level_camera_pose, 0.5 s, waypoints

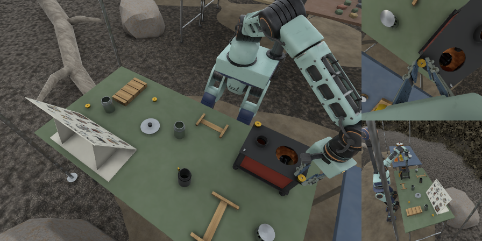R 433 678 263, 1 100 1, -38 0 92, 25. Base. Camera 866, 0 80 60, 100 0 0
R608669316501600501462500592025 B500500500

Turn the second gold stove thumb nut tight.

R608670316500600501532499595014
